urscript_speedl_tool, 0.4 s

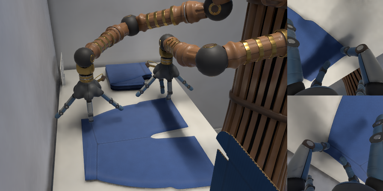R -238 691 1045, 0 100 0, 24 0 -97, 55, tips 0 -37 179, 144 0 160, 0 37 179, -144 0 159. L 119 690 1245, 0 100 0, -24 0 97, 55, tips 0 38 179, 145 0 158, 0 -37 178, -145 0 158. Base. Camera 740, 0 49 87, 100 -1 0

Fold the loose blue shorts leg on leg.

speedl(in_tool([0.001, 0.000, 0.014, 0.00, 0.00, 0.00]), a=5) # right
rq_move(182) # right
set_thumb([0.000, 0.000, 0.000]) # right
set_index([0.000, 0.000, 0.000]) # right
set_middle([0.000, 0.000, 0.000]) # right
set_ring([0.000, 0.000, 0.000]) # right
speedl(in_tool([0.002, 0.001, 0.016, 0.00, 0.00, 0.00]), a=5) # left
rq_move(182) # left
set_thumb([0.000, 0.000, 0.000]) # left
set_index([0.000, 0.000, 0.000]) # left
set_middle([0.000, 0.000, 0.000]) # left
set_ring([0.000, 0.000, 0.000]) # left
set_base([0.000, 0.000, 0.000])
